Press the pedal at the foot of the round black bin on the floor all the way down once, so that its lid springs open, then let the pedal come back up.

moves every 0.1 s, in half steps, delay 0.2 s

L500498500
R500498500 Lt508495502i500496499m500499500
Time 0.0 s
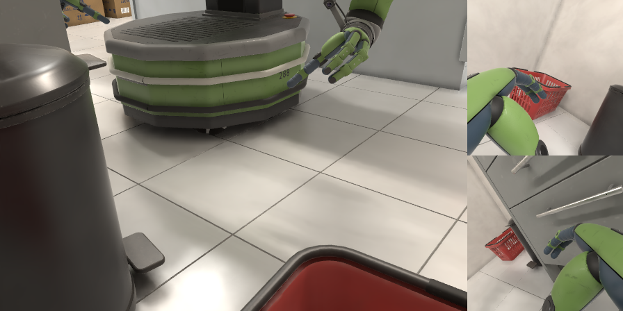C527 R404537522575547454456485412118t515472641i523610644m506610644e332434570 L529552425425545452466537587118t515527641i523390644m506390644e578447464

Lt539471504i501482494m500490500
Lt569432490i502470487m499465495
Lt564397465i503456473m499457490
Lt519386445m498453478
Lt480414453i502482484
Lt476458477i501495494m499488490
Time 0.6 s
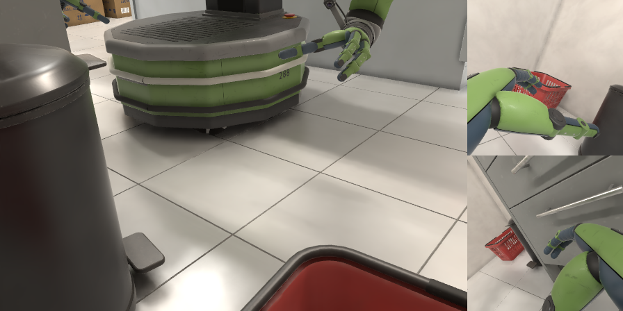C527 R404537522575547454456485412118t515472641i523610644m506610644e332433570 L529552425425545452466537587080t593445622i526349624m505350637e578447464

Lt486489495i498504504m500501500
Lt496510509i491533525m499529517
Lt488527515i488575536m499596518
Lt474544513i491601524m502627472
Lt458554498i497581506m503597444
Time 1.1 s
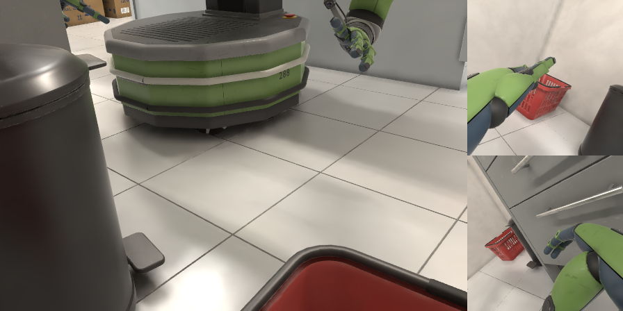C527 R404537522575547454456485412118t515472641i523610644m506610644e332433570 L529552425425545452466537587008t569393597i518373640m503368643e578447464

Lt464555487i501545495m503540447
Lt475549477i500516496
Lt487543470i500509497
Lt494538468i500509496m500501497
L490502494498502497500t494546468i499504497m500501497
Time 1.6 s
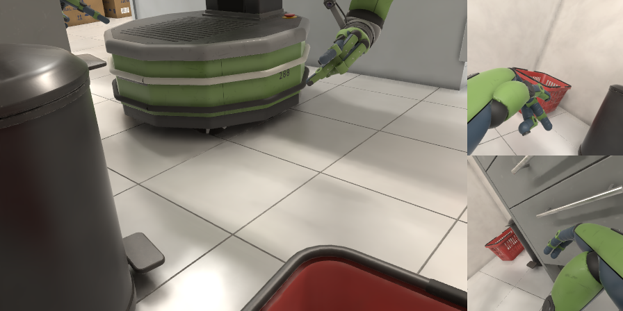C527 R404537522575547454456485412118t515472641i523610644m506610644e332433570 L529552425425545452466537587000t533412626i513449647m506466588e578447464

L473508485498504488500t496533488i498501498m500501497
L449518471496506477500t498508498m500501497
L429524460494508469500t497504498i498501499m500500497
L415530451493512463500t497503498i498501499
L412532449492512461500t497503498i498501499m500500498
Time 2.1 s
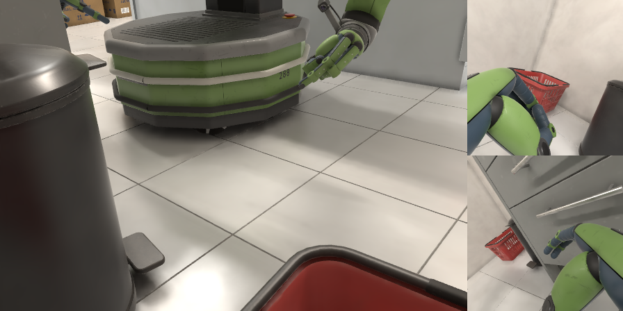C527 R404537522575547454456485412118t515472641i523610644m506610644e332433570 L522555421429553453474542587000t526450594i515458642m506467583e573448460

L413534448494512460500i498501499
L412536449494512460500t499500499i498501499
L412536446494512460500
L412536446494512460500
L415538447494510460500
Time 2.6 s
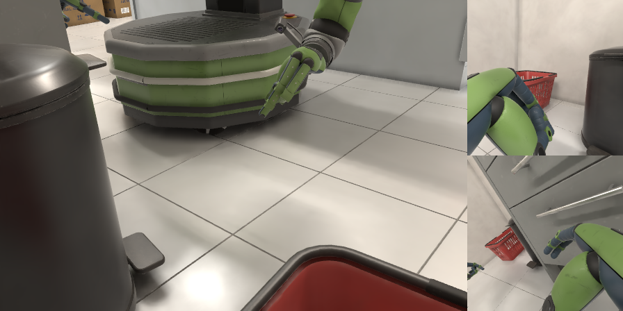C527 R404537522575547454456485411118t515472641i523610644m506610644e332433570 L505564410442568455494551586000t523453592i516460641m506466582e558450449

L415540447493510458500
L415542447493512458500
L419544445492512461500
L425544448493510463500
L437540453493508467500
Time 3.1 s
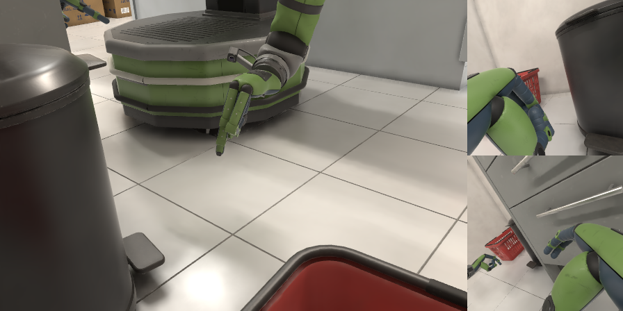C527 R404537522575547454456485412118t515472641i523610644m506610644e332433570 L487574398461581456518554582000t522453591i516460641m506466582e538454441

L449534462496508472500
L465528469497506479500
L478520480498504485500
hold
L496500497
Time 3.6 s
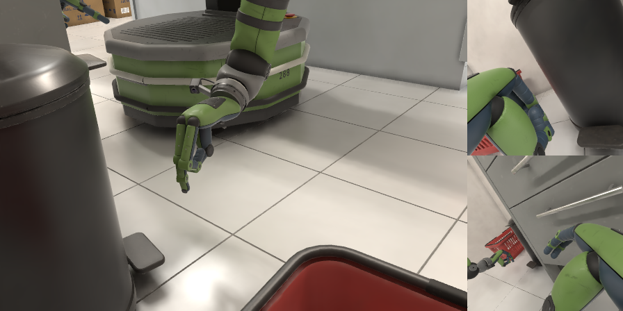C527 R404537522575547454456485412118t515472641i523610644m506610644e332433570 L475583389476586454535551578000t522453591i516460641m506466582e524458439

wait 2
L500498500
hold
L496500500
L481510499
L463522496
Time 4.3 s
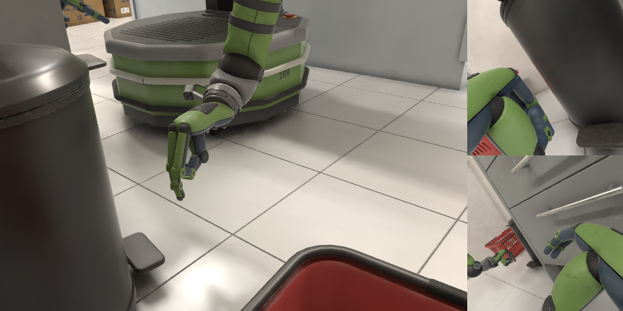C527 R404537522575547454456485412118t515472641i523610644m506610644e332433570 L474584388478586454537551578000t522453591i516460641m506466582e523459439

L442538491
L434548489
L432554490
L445554492
L459552496
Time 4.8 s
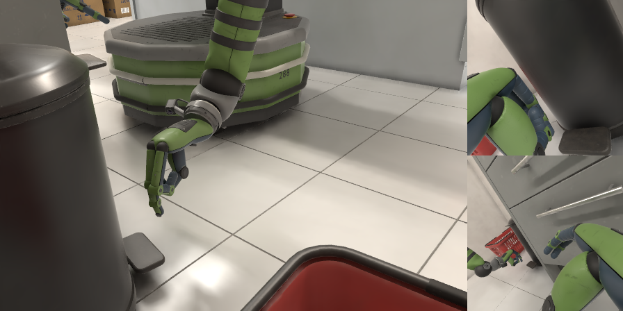C527 R404537522575547454456485412118t515472641i523610644m506610644e332433570 L463593386478586454537551578000t522453591i516460641m506466582e514468442

L475548496
L487542498
L495536498
L498534501
L501532502
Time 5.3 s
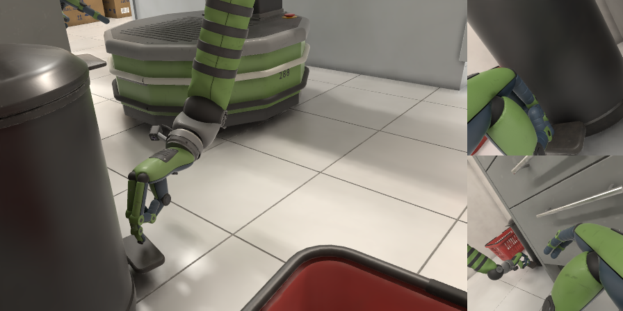C527 R404537522575547454456485412118t515472641i523610644m506610644e332433570 L457604385478586454537551578000t522453591i516460641m506466582e507480448

L501540506
L501546506
L500546504i497498502
L500544504i497498503
L501538506i497497503
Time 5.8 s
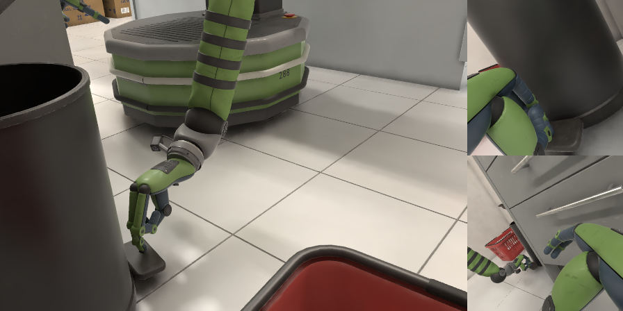C527 R404537522575547454456485412118t515472641i523610644m506610644e332433570 L456609385478586453537552577000t522453591i516461639m506466582e505486452

L500530504i497498503
R501498502 L500522504
Li497497503
hold
Li497496504
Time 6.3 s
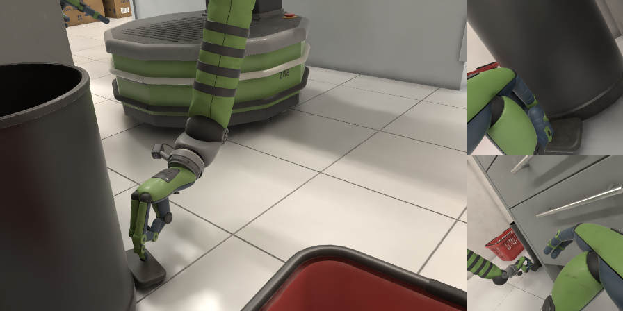C527 R404537522575547454456485412118t515472641i523610644m506610644e332434570 L456611385477585453536552577000t522453591i516462640m506467581e504489454

hold
L500520504
L500508504i497494504
L500494504
L501484502i497493504
L499476498i497494503
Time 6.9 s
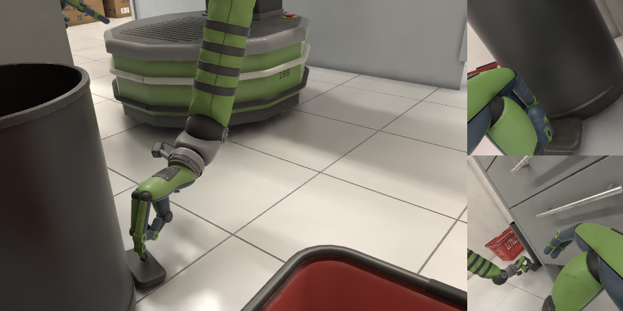C527 R404537522575547454456485412118t515472641i523610644m506610644e332434570 L457611386478586454537551578000t522453591i515460643m506467581e505488453

R500498500 L499470498
L500474500i498497501
L500476500
L500480500e513484490
L500474500i498500500
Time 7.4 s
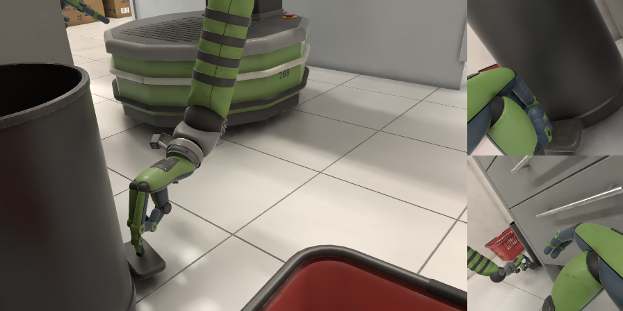C527 R404537522575547454456485412118t515472641i523610644m506610644e332433570 L457606385478586454537551578000t522453591i514454647m506467582e506482449

L503468501i498501499
L503458505i498501498
L507450512
L512438525i499502497
L517428539i499502497
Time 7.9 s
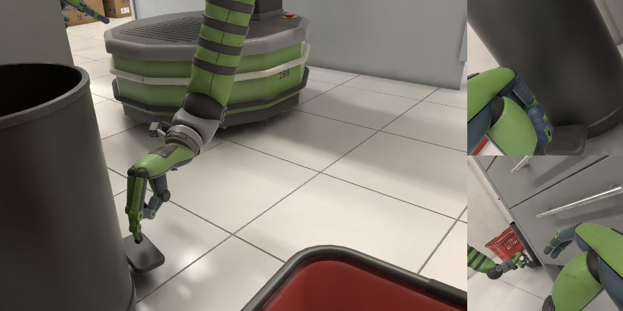C527 R404537522575547454456485412118t515472641i523610644m506610644e332433570 L457598386478586454537551578000t522453591i515455645m506467582e510475445

L525422553
L531422563i498500500
L536426572i498498501
L533432575
L532444574i498500500
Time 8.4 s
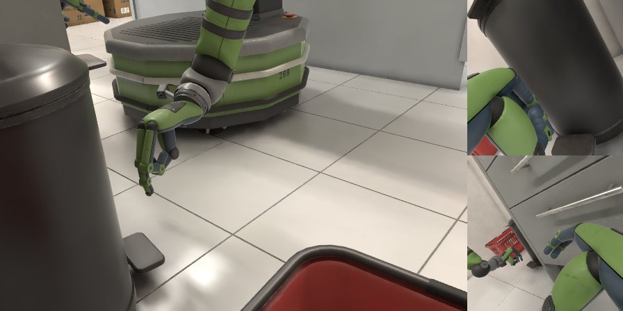C527 R404537522575547454456485412118t515472641i523610644m506610644e332433570 L463582398478586454537551578000t522453591i515458643m506466582e518458438

L529454564i498500500
L525466553
L519474538i498501499
L510486522
L505494509
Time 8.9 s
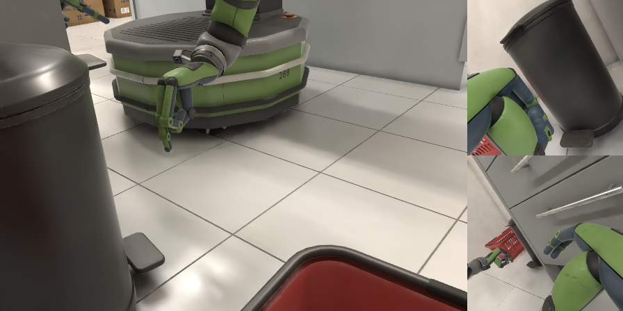C527 R404537522575547454456485412118t515472641i523610644m506610644e332433570 L469572412478586454537551578000t522453591i515458643m506467582e524450437

Li498501499
hold
Li498501499
Li498500499
Lt499500511i497488503m500500505
Lt497515539i496466506m499492528
Lt494548552i499447505m498466552
Lt494571536i507442498m498442552
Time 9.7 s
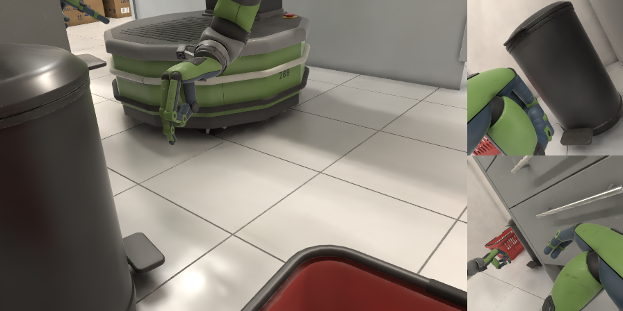C527 R404537522575547454456485412118t515472641i523610644m506610644e332433570 L469571413478586454537551578000t521453606i514448645m507466591e524450437

Lt496560512i505467497m498440532
Lt499530498i503481496m501456510
Lt500510497i504494498m502476501
Lt500504499i504495499
hold
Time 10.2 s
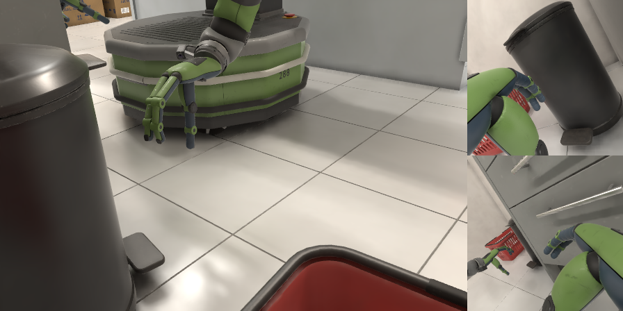C527 R404537522575547454456485412118t515472641i523610644m506610644e332433570 L469571413478586454537551578115t516525642i518392644m504397644e524450437

Li501500500
Li501501501
hold
hold
hold
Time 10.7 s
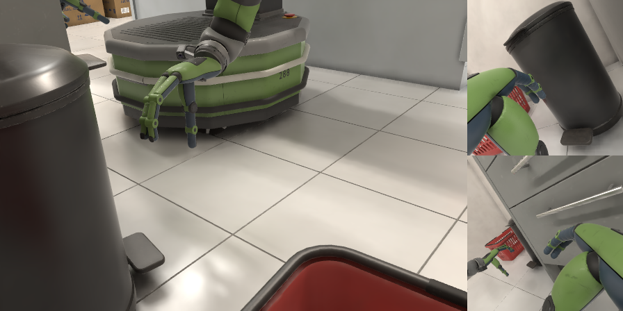C527 R404537522575547454456485412118t515472641i523610644m506610644e332433570 L469571413478586454537551578118t515528641i522390643m506390643e524450437

hold
hold
hold
hold
hold
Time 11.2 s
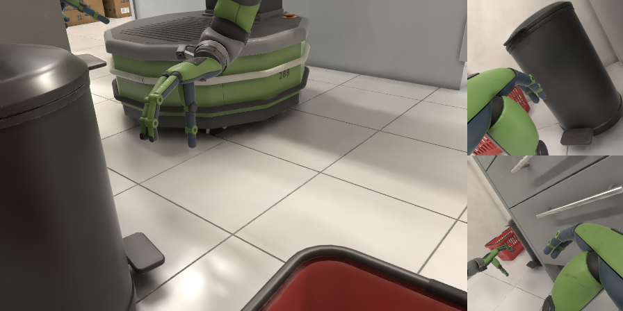C527 R404537522575547454456485412118t515472641i523610644m506610644e332433570 L469571413478586454537551578118t515528641i523390644m506390643e524450437

done
